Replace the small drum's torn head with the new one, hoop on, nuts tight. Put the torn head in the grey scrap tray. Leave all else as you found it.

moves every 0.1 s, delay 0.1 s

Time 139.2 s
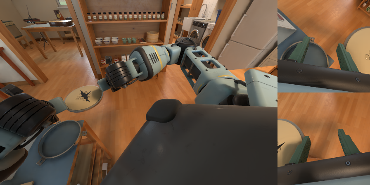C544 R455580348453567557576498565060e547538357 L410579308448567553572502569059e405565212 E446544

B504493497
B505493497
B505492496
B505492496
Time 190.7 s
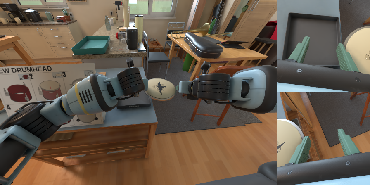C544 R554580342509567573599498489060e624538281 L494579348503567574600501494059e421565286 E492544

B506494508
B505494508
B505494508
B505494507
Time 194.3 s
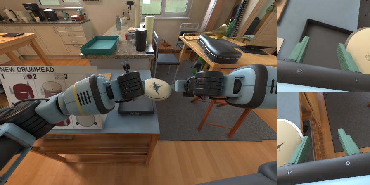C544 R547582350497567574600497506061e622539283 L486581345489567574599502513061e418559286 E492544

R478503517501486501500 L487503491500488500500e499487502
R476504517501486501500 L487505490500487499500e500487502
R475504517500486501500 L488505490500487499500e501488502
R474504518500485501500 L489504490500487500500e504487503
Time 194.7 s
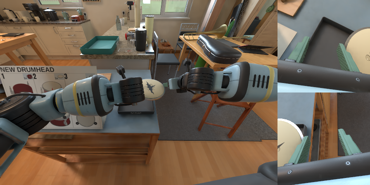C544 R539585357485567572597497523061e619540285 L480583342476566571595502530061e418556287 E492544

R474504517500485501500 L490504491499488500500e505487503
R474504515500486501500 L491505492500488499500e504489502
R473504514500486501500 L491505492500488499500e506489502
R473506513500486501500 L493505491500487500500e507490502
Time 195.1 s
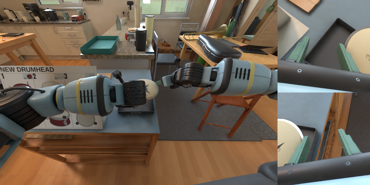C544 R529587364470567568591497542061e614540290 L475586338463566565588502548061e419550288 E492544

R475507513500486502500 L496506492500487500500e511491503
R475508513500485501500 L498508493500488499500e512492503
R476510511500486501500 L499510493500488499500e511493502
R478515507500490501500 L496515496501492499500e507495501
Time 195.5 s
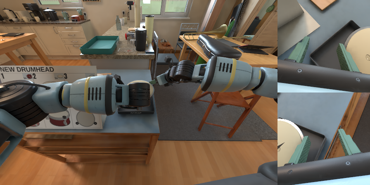C544 R519591372456567560579497561061e606541295 L471590334449567555575502567061e423546289 E492544

R482522502 L496522499501496499500e503497501
R487524500499498501500 L497524501e503497501
R492522498 L500521502e505496501
R495513497 L501513502e503494500
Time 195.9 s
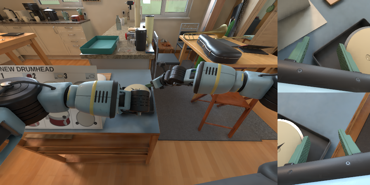C544 R515599373454567558577497564061e602544298 L469598333447567553572502570061e424545289 E492544

R495507497 L502506502e502495500
Le502496500
L503501501
hold
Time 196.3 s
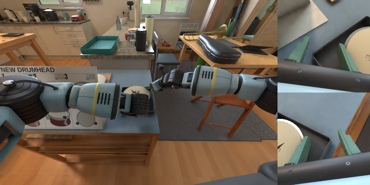C544 R514603374454567558577498564061e601547298 L469601334447566553572502570061e425543289 E492544

hold
L503498501
L503499501
R495502496 L502501500e503497501
R494505495 L502504500e503496501
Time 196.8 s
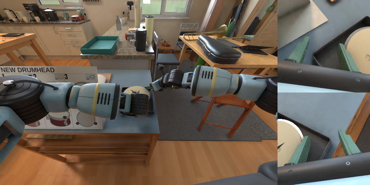C544 R514603374454567558577498564061e601547298 L469602334447567553572502570061e425543289 E492544

R495509496 L502508500e505498501
R495512497 L503512501e504499500
R496514497 L503513501
R496513496 L503513501
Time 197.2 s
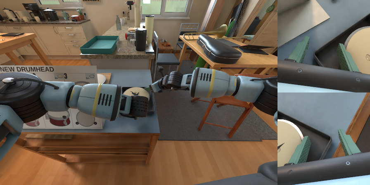C544 R514606373454567558577498564061e601549298 L468605333447567553572502570061e426542290 E492544

R496511496 L503510501
R496506497 L503505502
R497503498 L502503501
R498502498 L501502500
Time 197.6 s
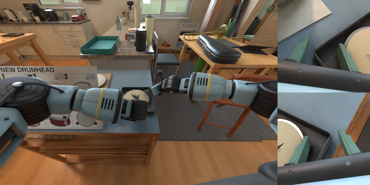C544 R514611373454567558577498564061e600552298 L468610333447567553572502570061e427545290 E492544

R500501500 L499501498500501500500
R502500502 L497501496
L497501497
R502500501
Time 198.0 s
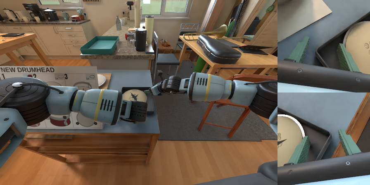C544 R514612373453567557576498565062e600552298 L468610332448566553572502569062e426545290 E492544

R501500501
hold
R500497500 L500498500
R500487500 L500488500
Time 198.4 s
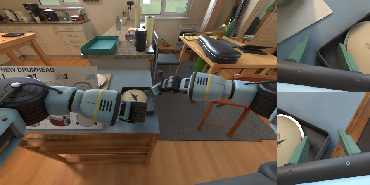C544 R514612374453567557576498565062e600552298 L468610332448566553572502569062e426545290 E492544

R500477499500500500460 L500477501
R502472497500500500460e506483498 L501472500e500476500
R506472492500502500460e511483495 L505469500500503499460e501467498
R513473481500507500460 L513464502500514499460e494465496
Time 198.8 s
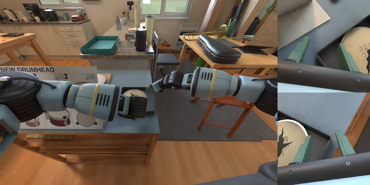C544 R515603373453567557576498565042e602547298 L468601332448567553572502569062e425538289 E492544

R520473473500513500472 L519461503500524499460e485466492
R523474468500515500500 L523460502501529499460
R525475465500516500500 L523462501502528500500
R526474464501516501500e521489482 L519468502503521500500
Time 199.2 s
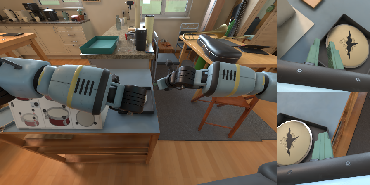C544 R523590362463567564586498552000e612542292 L475584332468567567590501543011e420523286 E492544

R525476465501515501500 L512481501502513500500
R523478468501514501500 L506491501501507500500
R521482472500513501500
R515486480501509501500
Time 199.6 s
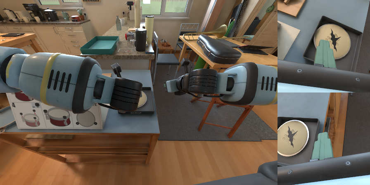C544 R534580347477565573595499531000e620539285 L481575333484565575598500521000e416518284 E492544

R509492488500505500500
R504497495
R500500499500501500500
hold
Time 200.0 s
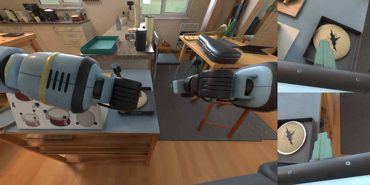C544 R538575341483564575598500522000e623538282 L481575333484565575598500521000e416518284 E492544

hold
R500500500
B500502498
B499505495
B498508492
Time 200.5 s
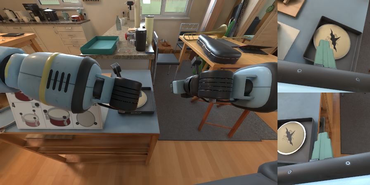C544 R538575341484564575598500521000e623538282 L481575333484565575598500521000e416518284 E492544

L499500499 B497511489
B496513487
B496516484
B496519481
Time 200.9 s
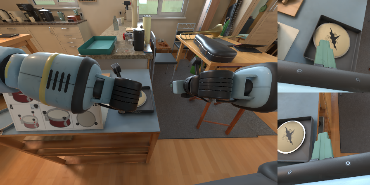C544 R538575341484564575598500521000e623538282 L481575333484565575598500521000e416518284 E492544

B495521478
B494523476
B494526474
B493528472
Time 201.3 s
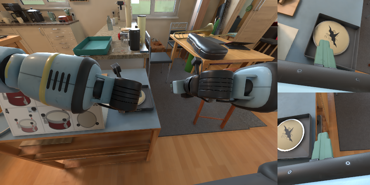C544 R538575341484564575598500521000e623538282 L481575333484565575598500521000e416518284 E492544

B493530470
B493532468
B492534466
B492535465
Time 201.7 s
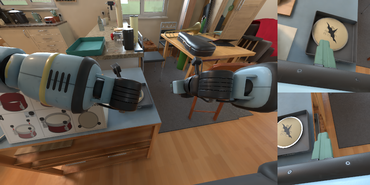C544 R538575341484564575598500521000e623538282 L481575333484565575598500521000e416518284 E492544

B492536463
B492537462
B491538462
B491539461
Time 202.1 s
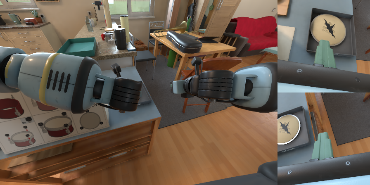C544 R538575341484564575598500521000e623538282 L481575333484565575598500521000e416518284 E492544

B491539461
B491539461
B491539461
B491539461
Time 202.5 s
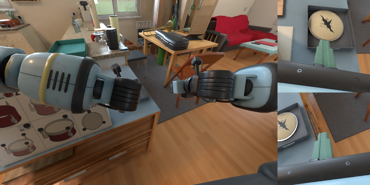C544 R538575341484564575598500521000e623538282 L481575333484565575598500521000e416518284 E492544

B492538461
B492537462
B492537463
B492536464
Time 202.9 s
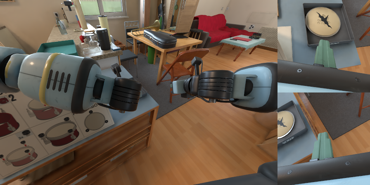C544 R538575341484564575598500521000e623538282 L481575333484565575598500521000e416518284 E492544

B492534466
B492532467
B493530469
B493529471
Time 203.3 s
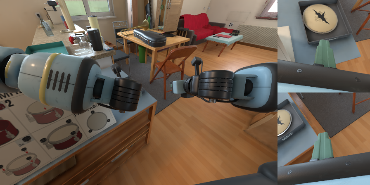C544 R538575341484564575598500521000e623538282 L481575333484565575598500521000e416518284 E492544

B494527473
B494525475
B494522477
B495519480
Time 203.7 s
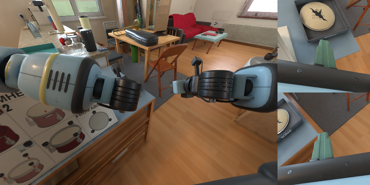C544 R538575341484564575598500521000e623538282 L481575333484565575598500521000e416518284 E492544

B496517483
B497515486
B497511488
B498508491
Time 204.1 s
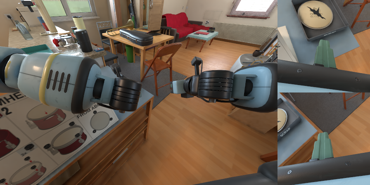C544 R538575341484564575598500521000e623538281 L481575333484565575598500521000e416518284 E492544

B498506494
hold
B499502498
B496503495
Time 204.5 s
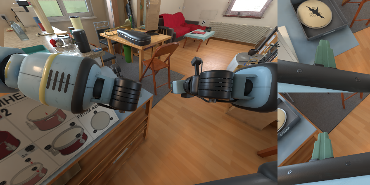C544 R538575341484564575598500521000e623538282 L481575333484565575598500521000e416518284 E492544

B491506490
B487509485
B483512481
B479515476
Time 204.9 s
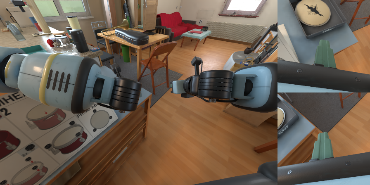C544 R538575341484564575598500521000e623538282 L481575333484565575598500521000e416518283 E492544

B475518471
B471521467
B467523463
B464526459
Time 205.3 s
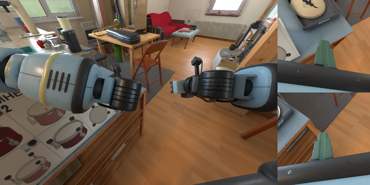C544 R538575341484564575598500521000e623538282 L481575333484565575598500521000e416518283 E492544

B462528455
B459530452
B456533449
B453535446
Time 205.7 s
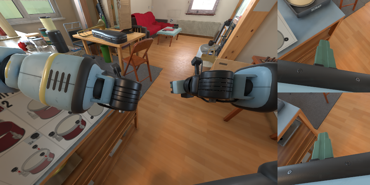C544 R538575341484564575598500521000e623538282 L481575333484565575598500521000e416518283 E492544

B451536444
B449538441
B448539439
B447540437
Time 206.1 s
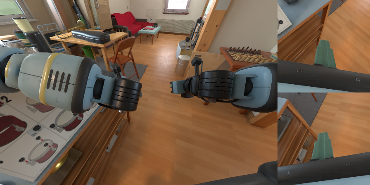C544 R538575341483564575598500521000e623538282 L481575333484565575598500521000e416518283 E492544

B446541437
B446542436
B445542435
B445542435
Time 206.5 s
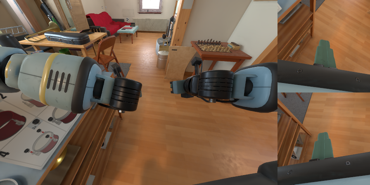C544 R538575341483564575598500521000e623538282 L481575333484565575598500521000e416518284 E492544

B444542435
B445542436
B446541437
B447540438
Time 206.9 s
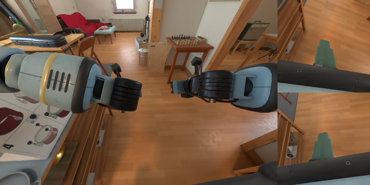C544 R538575341483564575598500521000e623538276 L481575333484565575598500521000e417518283 E492544

B449538440
B451537442
B453536445
B454534447
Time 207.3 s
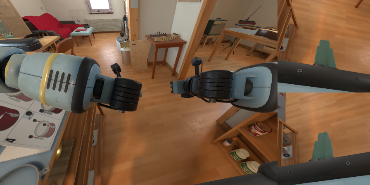C544 R538575341483564575598500521000e623538282 L481575333484565575598500521000e416518284 E492544

B456532450
B460529453
B463527456
B466525460
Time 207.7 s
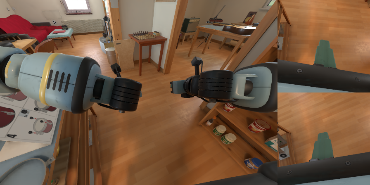C544 R538575341484564575598500521000e623538282 L481575333484564575598500521000e416518284 E492544

B469523465
B472520469
B476516473
B480513477
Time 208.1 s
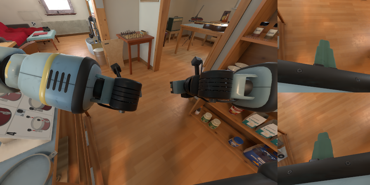C544 R538575341484564575598500521000e623538282 L481575333484564575598500521000e416518284 E492544

B484511482
B489508487
B493505492
hold
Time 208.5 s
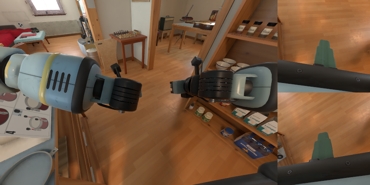C544 R538575341484564575598500521000e623538282 L481575333484564575598500521000e416518284 E492544

B499501500
B498503500
B497506500
B496508500
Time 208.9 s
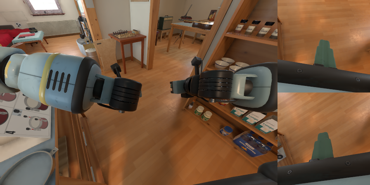C544 R538575341484564575598500521000e622538282 L481576333484565575598500521000e416518283 E492544

B494511500
B493513500
B492515500
B491517500
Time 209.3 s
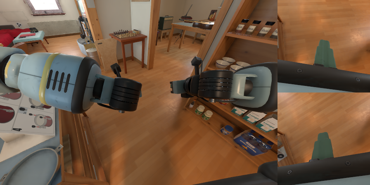C544 R538575341484564575598500521000e622538281 L481575333484565575598500521000e415518283 E492544

B490520500
B489522500
B488524500
B487526500
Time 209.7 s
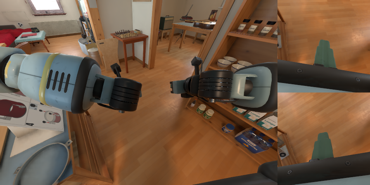C544 R538575341484564575598500521000e623538282 L481575333484565575598500521000e416518283 E492544

B486527500
B486529500
B485530500
B484532500
